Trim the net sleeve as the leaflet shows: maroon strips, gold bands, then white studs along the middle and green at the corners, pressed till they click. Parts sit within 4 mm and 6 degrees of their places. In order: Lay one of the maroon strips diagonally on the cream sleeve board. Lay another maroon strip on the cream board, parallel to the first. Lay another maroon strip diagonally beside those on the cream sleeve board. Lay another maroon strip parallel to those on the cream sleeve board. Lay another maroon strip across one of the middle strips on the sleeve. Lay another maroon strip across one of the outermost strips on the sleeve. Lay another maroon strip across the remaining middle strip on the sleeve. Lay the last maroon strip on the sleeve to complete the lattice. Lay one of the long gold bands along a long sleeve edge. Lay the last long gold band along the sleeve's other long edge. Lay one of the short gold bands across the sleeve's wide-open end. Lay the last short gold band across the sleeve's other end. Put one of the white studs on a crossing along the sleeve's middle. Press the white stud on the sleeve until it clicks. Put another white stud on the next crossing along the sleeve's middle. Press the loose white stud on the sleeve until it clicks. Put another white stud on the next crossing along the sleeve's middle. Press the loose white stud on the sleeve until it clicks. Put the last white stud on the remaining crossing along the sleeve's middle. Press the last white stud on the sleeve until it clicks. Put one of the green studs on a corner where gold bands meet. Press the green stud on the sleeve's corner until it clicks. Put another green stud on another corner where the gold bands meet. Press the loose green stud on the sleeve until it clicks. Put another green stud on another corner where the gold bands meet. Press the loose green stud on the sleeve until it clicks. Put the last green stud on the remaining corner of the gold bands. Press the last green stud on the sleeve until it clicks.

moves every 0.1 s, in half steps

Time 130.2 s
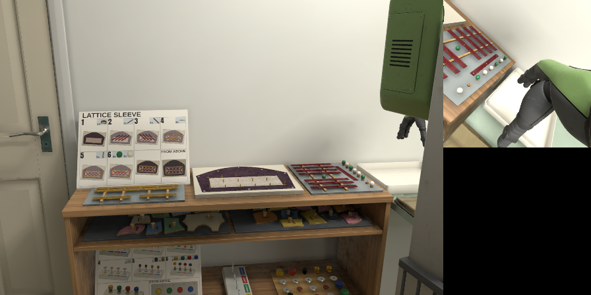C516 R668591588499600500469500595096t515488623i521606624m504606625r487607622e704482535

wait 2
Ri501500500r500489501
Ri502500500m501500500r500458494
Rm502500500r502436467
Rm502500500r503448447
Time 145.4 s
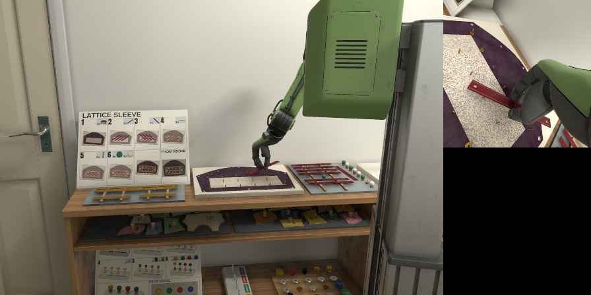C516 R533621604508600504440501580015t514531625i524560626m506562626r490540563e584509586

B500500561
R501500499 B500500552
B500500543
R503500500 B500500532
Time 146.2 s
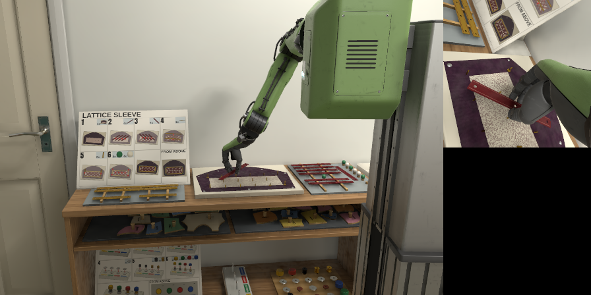C516 R509621595507600505427501569015t514531625i524560626m506562626r490540563e559509586

hold
hold
R508508503494502500500
R517514507490506501500
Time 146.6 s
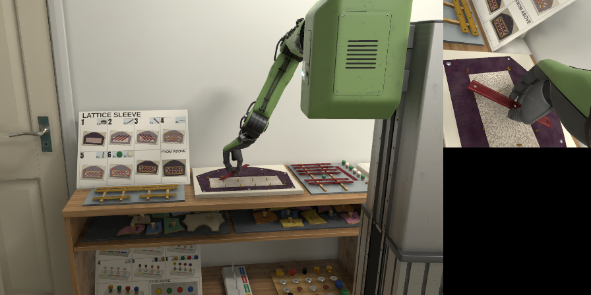C516 R510622595507600503428503569015t514531625i524560626m506562626r490540563e560509586

R519516510491506502500
R514514506494502505500
R510514502497500505500
R506514498500500506500
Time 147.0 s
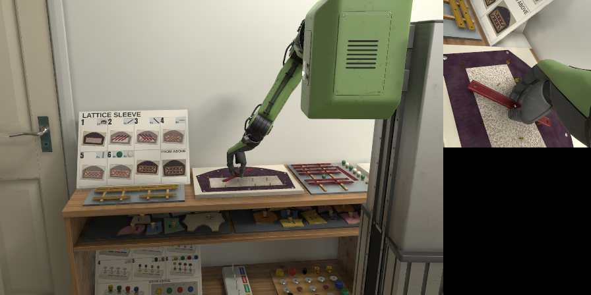C516 R513625596504600499429504570015t514531625i524560626m506562626r490540563e567514585

hold
R499504499500500503500
hold
R500500500
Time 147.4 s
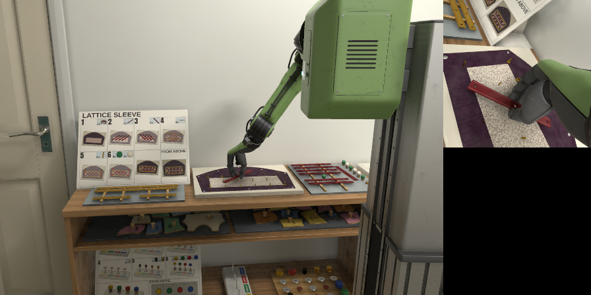C516 R512626596502600499429502570015t514531625i524560626m506562626r490540563e572518583

hold
hold
R501502499
R500504497501500501500
R500506500
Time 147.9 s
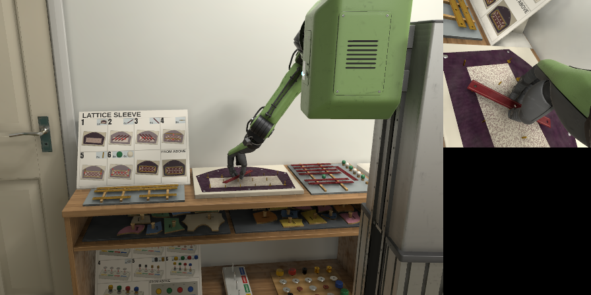C516 R513627596502600499429502571015t514531625i524560626m506562626r490540563e573519583

R500508500503500503500
R501508499
R500508497
R500508500501500501500
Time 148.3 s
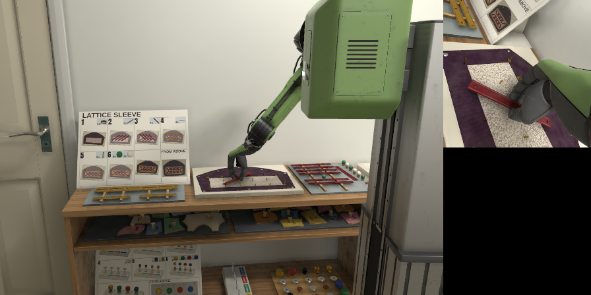C516 R513628596501600500429500571015t514531625i524560626m506562626r490540563e577523581

R500508500
R500506500501500501500
R500504500
hold
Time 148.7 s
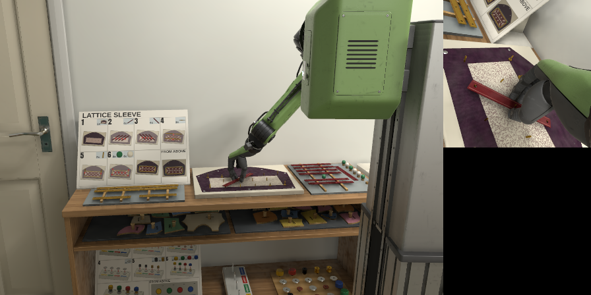C516 R513630596500600501429499571015t514531625i524560626m506562626r490540563e579526580

hold
hold
hold
Rt500502499i500499499
Rt499500500i500499500m500499500
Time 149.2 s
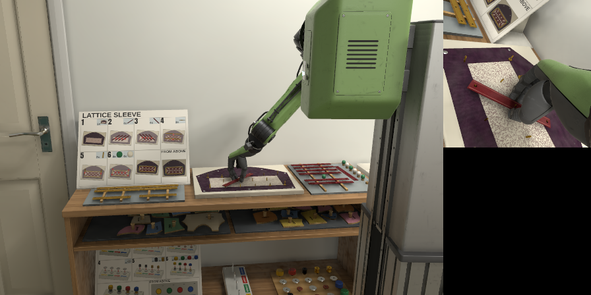C516 R513630596500600501429499571015t514531625i524560626m506562626r490540563e579526580

Rt500498500i500502500m500502500
Rt500497500i500503500m500503500
Rt500496500i500504500m500505500
Rt501495500i500507500r500500501
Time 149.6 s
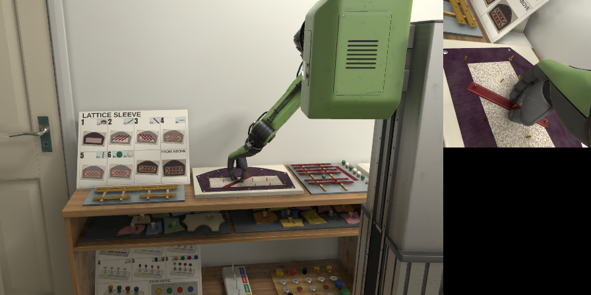C516 R513630596500600501429499571022t514528625i524563626m506566626r490540563e579526580

Ri500505500m500502500r500500502
Ri500503500
Rt501499500r500500502
Ri500499500
R499498499t501500500
R499496499t501500500
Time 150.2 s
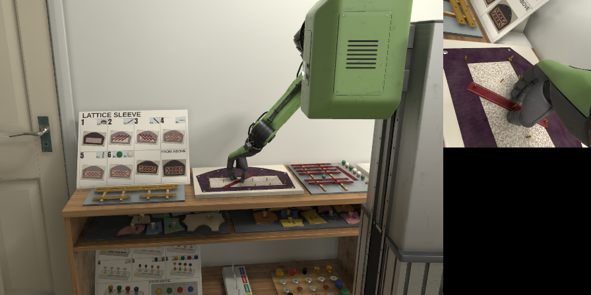C516 R513630596500600501429499571026t515525624i524567626m506567626r490540566e579526580

R500488500499502499500t501501500
R500482500500504497500t500502500
R497476503500508497500
R494470505503512497500
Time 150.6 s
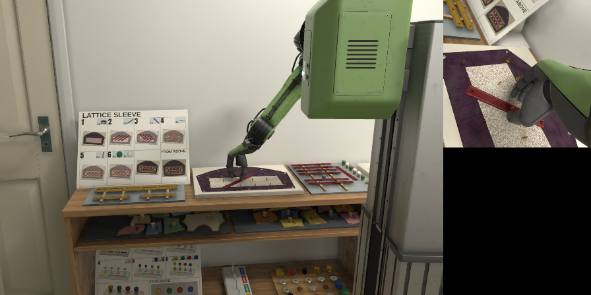C516 R513626596501600501431500573025t515527624i524566626m506567626r490540566e574520582

R484470515503510500500
R470476527501504504500
R462480550499502508500
R459480574498502513500
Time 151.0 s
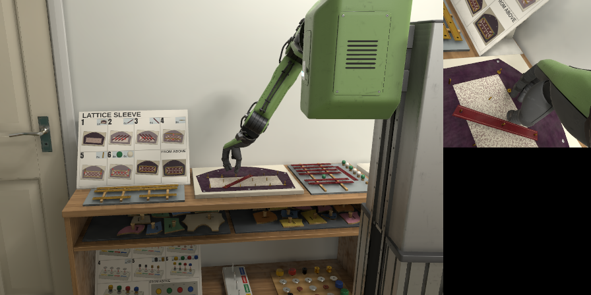C516 R507621602499600502435498576024t515527624i524566626m506567626r490540566e564512585

R481486587494504511500
R520502589488508508500
R558514580486512502500
R579518569484514500500
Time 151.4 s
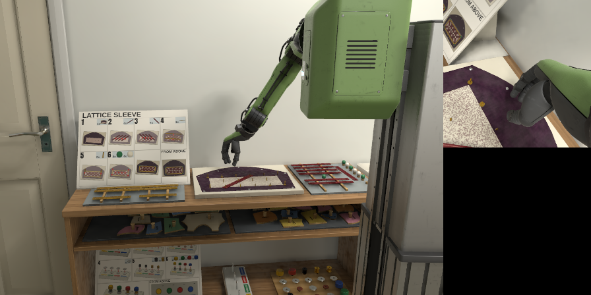C516 R509621620493600494439500579024t515527624i524566626m506567626r490540566e565512585

R590516562486514499500
R593510559484514500500
R593500557483514502500
R598494550483514502500
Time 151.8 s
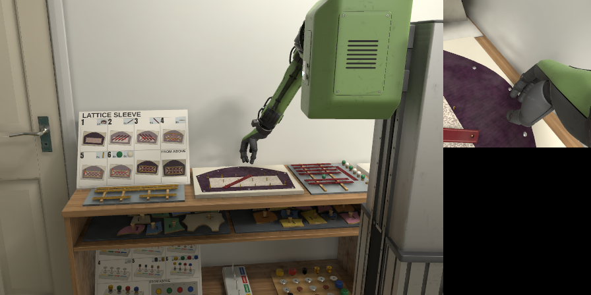C516 R528623632492598483447510584024t515527624i524566626m506567626r490540566e571516584

R603494537482516500500
R608494525483516499500
R595496514486512499500
R575496506490510498500
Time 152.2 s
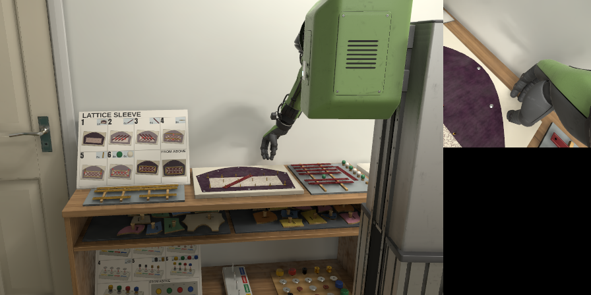C516 R549622638489595472456521588024t515527624i524566626m506567626r490540566e578519582

R547498501493506498500
hold
R503500500
hold
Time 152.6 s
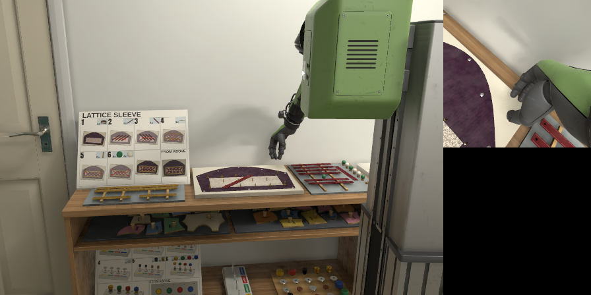C516 R555621638489595470459523588024t515527624i524566626m506567626r490540566e580519581

hold
B500500496
B500500484
B500500472
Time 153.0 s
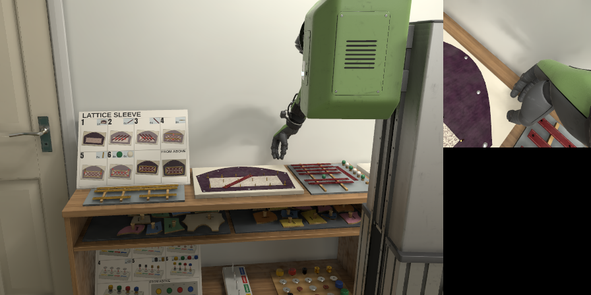C516 R560621638489595470461523589024t515527624i524566626m506567626r490540566e582519581

R504500499 B500500471
B500500484
R499498499
hold
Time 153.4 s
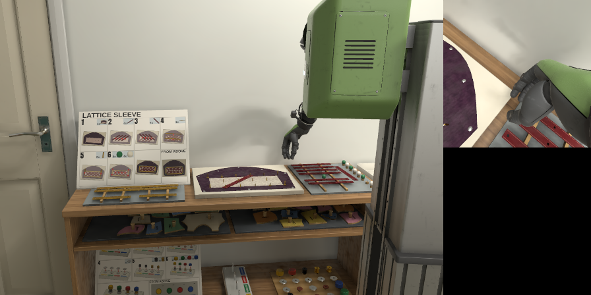C516 R568621639487595470465524591024t515527624i524566626m506567626r490540566e589519580

hold
R500500500
hold
hold
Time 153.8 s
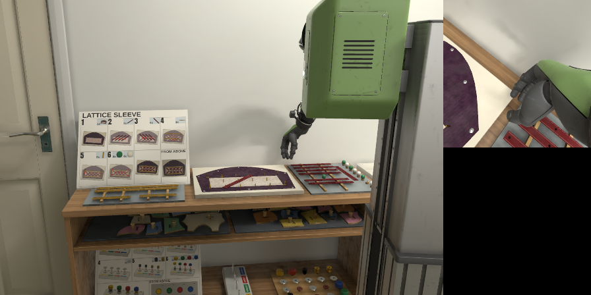C516 R568621639487595470465524591024t515527624i524566626m506567626r490540566e588519581

hold
hold
R518498505501504499500
R542494514501510499500
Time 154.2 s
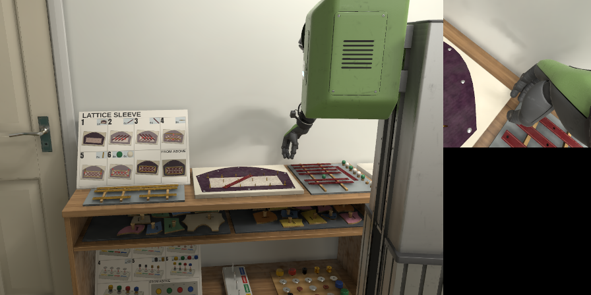C516 R570621640487595471467523591024t515527624i524566626m506567626r490540566e589519580

R564492518501514499500
R577490520503518497500
R581488519503518497500
R578488516503518497500
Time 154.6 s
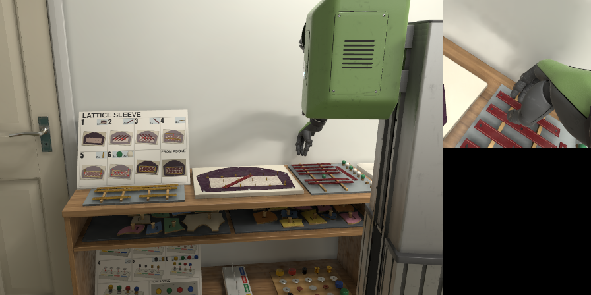C516 R585619644485596474479522595024t515527624i524566626m506567626r490540566e593521578

R566490511503516497500
R548492506501512499500
R524494503
R508498501
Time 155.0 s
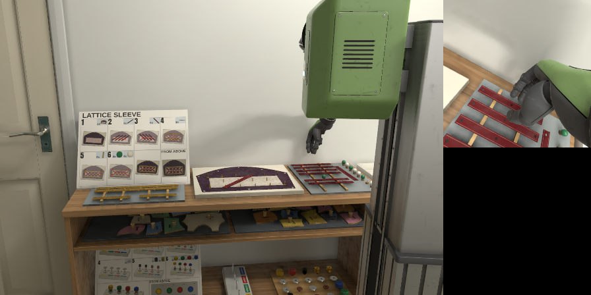C516 R594618645484596477486521597024t515527624i524566626m506567626r490540566e596523576

hold
hold
hold
R500508500e500508500
R500518500e500518500
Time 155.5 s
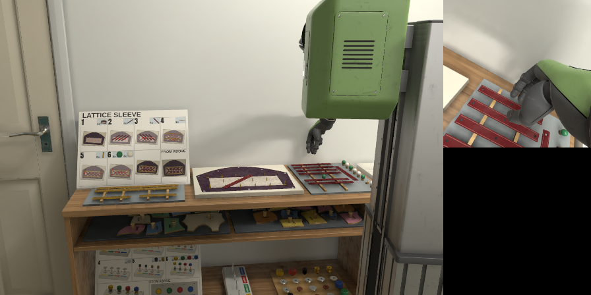C516 R594618645484596477485521597024t515527624i524566626m506567626r490540566e596523576

R500524500e500524500
R499514501
hold
hold
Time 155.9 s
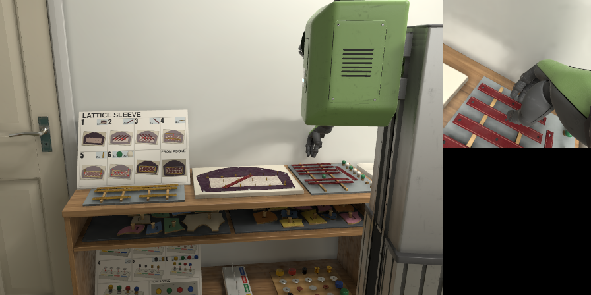C516 R594621645484596477485521597024t515527624i524566626m506567626r490540566e596527576

hold
hold
R500508506506500495500
R499516511513502491500
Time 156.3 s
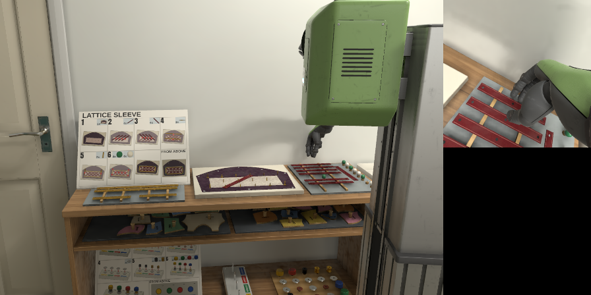C516 R594622646485596478486520597024t515527624i524566626m506567626r490540566e596527576

R499518511516502488500
R499518508515502487500
R498518507516502488500
R498520507516500488500
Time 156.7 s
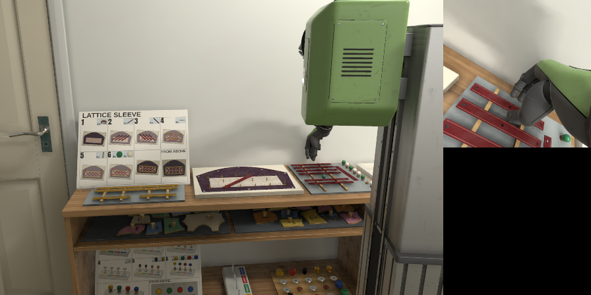C516 R594626648494599490489510599024t515527624i524566626m506567626r490540566e596527576

R498522504516500488500
R499522501515502490500
R500520500512502495500
R499520499507502499500
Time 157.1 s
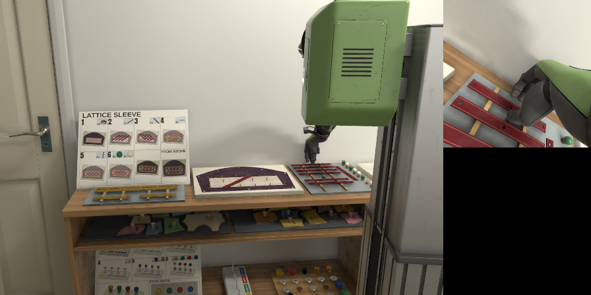C516 R594631649500600500490500599024t515527624i524566626m506567626r490540566e597530575

R501516499506500500500
R500512500
hold
R499502499
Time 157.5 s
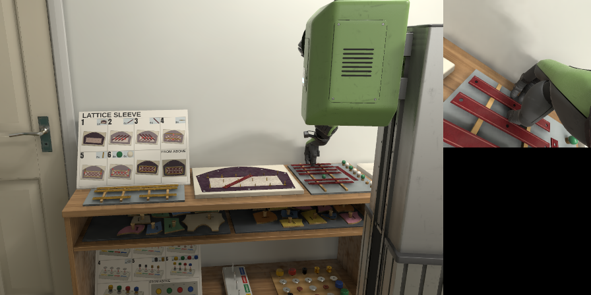C516 R594633649500600503490497599024t515527624i524566626m506567626r490540566e598533573

hold
R500502500i500500499
hold
Rt500504500i500494500m500494500
Ri500496500
Rt500505500i500495500m500494499
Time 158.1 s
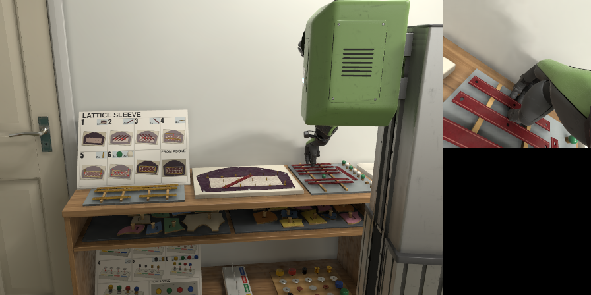C516 R594633649500600502489498599017t515530625i524562625m506562626r490540566e598533573

Rt500505500i500494500m500494500
Rt500501500m500494500
Rt500503499i499499499m500499499
Rt500504499r500500498
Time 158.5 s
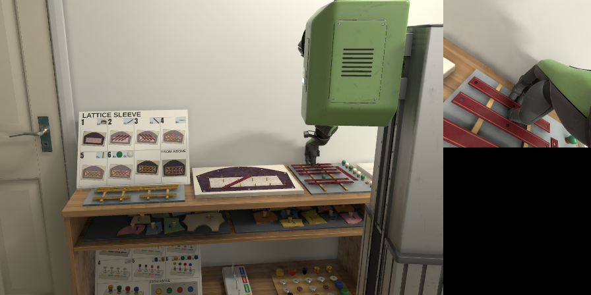C516 R594633649500600502489497599015t515529625i524560626m506560626r490540566e598533573

hold
Rr500500497
Rt500504499
hold
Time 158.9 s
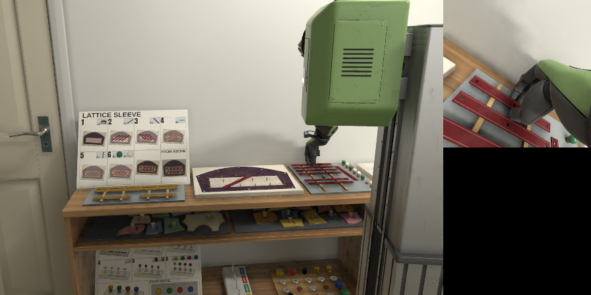C516 R594633649500600502489498599016t515530625i523561625m506561625r490540563e598533573

hold
R499498501
R499484501e500484500
R500466500e500466500
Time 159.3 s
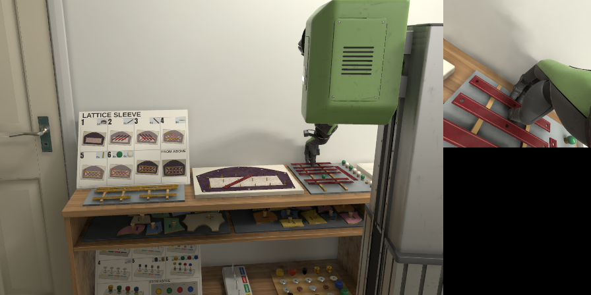C516 R594631649500600502490498599015t515531625i523561625m506561625r490540563e598532573

R501450499e500450503
R500444497e500444503
R499446499e498446504
R500458497e501458499
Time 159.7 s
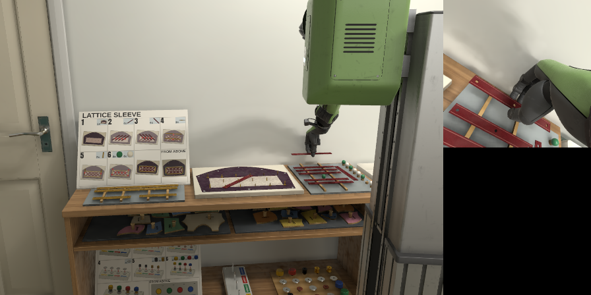C516 R594620649500600502490498599015t515531625i523561625m506561625r490540563e597521574

R500474497e502476493
hold
hold
hold
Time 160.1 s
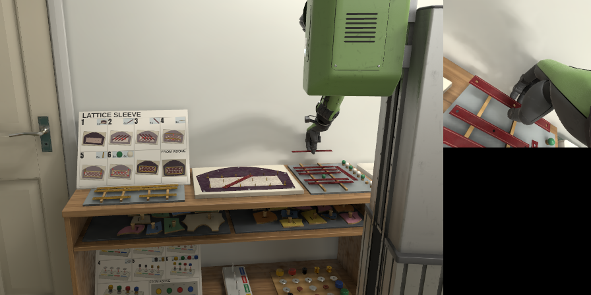C516 R594618649500600502490497599015t515531625i523561625m506561625r490540563e598518573

R500498503
hold
R492500497500498500500
R469508490499492499500
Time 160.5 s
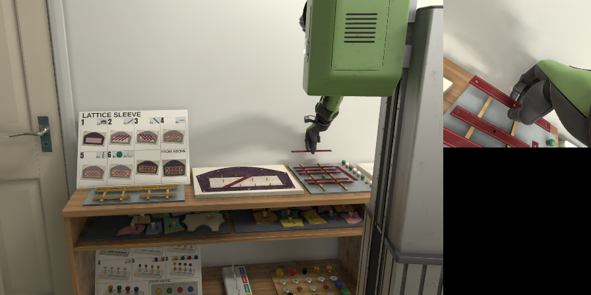C516 R593618649500600502488498599015t515531625i523561625m506561625r490540563e598518573

R445514480499486499500
R421518471497480500500
R409518463496476498500
R403514460496474498500
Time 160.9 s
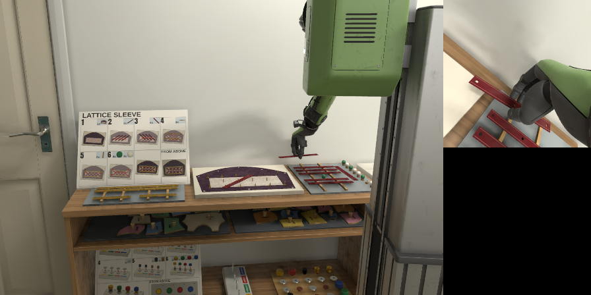C516 R576622642501600500474500596015t515531625i523561625m506561625r490540563e596517575

R405510459497472500500
R406508455497472500500
R408504451497472500500
R407500449499472501500
